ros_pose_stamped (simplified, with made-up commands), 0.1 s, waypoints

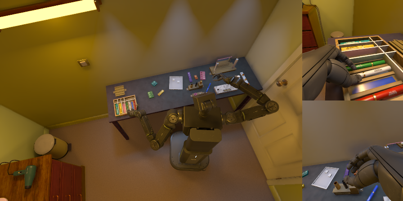R 450 -140 267, 0 82 -58, 100 0 0, 14, tips 13 26 104, 20 52 105, 5 52 106, -9 33 56, -18 33 50. L 233 620 34, 65 21 -73, 33 -94 2, 6, tips 14 -27 105, 13 -54 105, 5 -36 57, -8 -35 50, -18 -34 46. Base. Camera -444 238 1586, 45 11 -89, 7 -99 -8
right_pose: {position: {x: 0.4499, y: -0.1396, z: 0.2670}, orientation: {x: -0.629, y: -0.627, z: -0.326, w: 0.324}}
right_gripper: {position: 0.0135}
right_thumb: {thumb_x: 0.0129, thumb_y: 0.0262, thumb_z: 0.1044}
right_index: {index_x: 0.0199, index_y: 0.0522, index_z: 0.1052}
right_middle: {middle_x: 0.0053, middle_y: 0.0524, middle_z: 0.1058}
right_ring: {ring_x: -0.0085, ring_y: 0.0334, ring_z: 0.0555}
right_little: {little_x: -0.0183, little_y: 0.0333, little_z: 0.0498}
left_pose: {position: {x: 0.2329, y: 0.6198, z: 0.0344}, orientation: {x: -0.917, y: -0.158, z: -0.361, w: 0.054}}
left_gripper: {position: 0.0058}
left_thumb: {thumb_x: 0.0142, thumb_y: -0.0267, thumb_z: 0.1046}
left_index: {index_x: 0.0133, index_y: -0.0537, index_z: 0.1055}
left_middle: {middle_x: 0.0050, middle_y: -0.0365, middle_z: 0.0570}
left_ring: {ring_x: -0.0083, ring_y: -0.0352, ring_z: 0.0503}
left_little: {little_x: -0.0178, little_y: -0.0340, little_z: 0.0457}
base: {forward: 0.0000, left: 0.0000, turn_left: 0.000}

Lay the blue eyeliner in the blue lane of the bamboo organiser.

right_pose: {position: {x: 0.4505, y: -0.1387, z: 0.2668}, orientation: {x: -0.629, y: -0.627, z: -0.326, w: 0.324}}
right_gripper: {position: 0.0140}
right_thumb: {thumb_x: 0.0129, thumb_y: 0.0263, thumb_z: 0.1044}
right_index: {index_x: 0.0198, index_y: 0.0525, index_z: 0.1053}
right_ring: {ring_x: -0.0086, ring_y: 0.0343, ring_z: 0.0545}
right_little: {little_x: -0.0181, little_y: 0.0333, little_z: 0.0499}
left_pose: {position: {x: 0.2331, y: 0.6199, z: 0.0352}, orientation: {x: -0.916, y: -0.158, z: -0.364, w: 0.055}}
left_gripper: {position: 0.0115}
left_thumb: {thumb_x: 0.0132, thumb_y: -0.0224, thumb_z: 0.1046}
left_index: {index_x: 0.0128, index_y: -0.0554, index_z: 0.1054}
left_middle: {middle_x: 0.0050, middle_y: -0.0366, middle_z: 0.0605}
left_ring: {ring_x: -0.0083, ring_y: -0.0351, ring_z: 0.0537}
left_little: {little_x: -0.0178, little_y: -0.0331, little_z: 0.0481}
base: {forward: 0.0000, left: -0.0002, turn_left: 0.000}
